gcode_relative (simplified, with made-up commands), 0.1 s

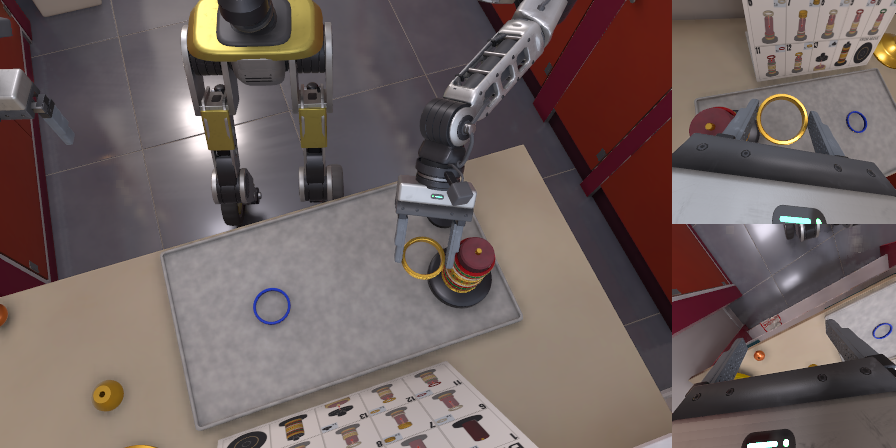R 360 -299 1091, 0 0 -100, 0 100 0, 110. L 533 292 991, 70 -11 -71, -15 -99 1, 68. Base. Camera 794 137 1738, -39 2 -92, 4 100 1

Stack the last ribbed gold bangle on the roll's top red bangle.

T2 G91 G1 X-2.6 Y19.5 Z2.2 A0.2 B0.0 C2.1 S63.0
